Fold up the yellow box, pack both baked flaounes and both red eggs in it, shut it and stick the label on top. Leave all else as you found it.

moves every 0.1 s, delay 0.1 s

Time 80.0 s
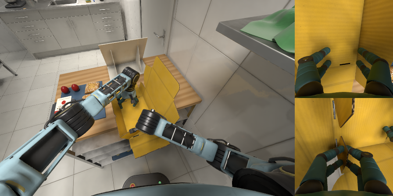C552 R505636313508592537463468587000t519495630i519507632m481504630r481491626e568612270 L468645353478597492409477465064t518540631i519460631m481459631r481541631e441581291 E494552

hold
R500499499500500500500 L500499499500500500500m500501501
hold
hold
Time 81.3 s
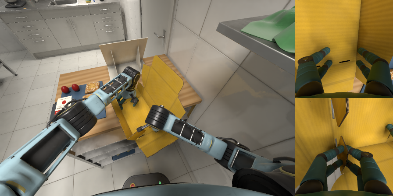C552 R514636318504593536449471581000t519495630i519507632m481503629r481490626e579609271 L469645352478597487416475452064t518540631i519460631m481462631r481541631e445580292 E494552

R537502528497481496500 L514502493500479500500
R536502529497480496500t499520489i501462470m501475483r500514492 L514501492500479500500m500496500
R535502529497480496500 L515501491499479500500m500495500
R534502530497479496500 L516501490499479500500
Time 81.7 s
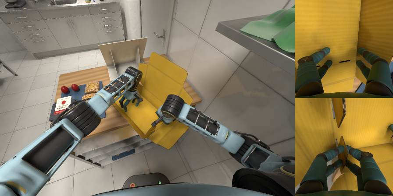C552 R525636327499595532430476568000t518495630i519507632m481503629r481490626e590603272 L474645349482597483430475433064t518540631i519460631m481461631r481541631e448580292 E494552

R532502531498479496500 L517501489499478500500
R530502532498479496500i501462470m501476484 L517500489499478500500
R527502532498479495500 L517500488499478500500
R524501532498479495500 L517500488499479500500
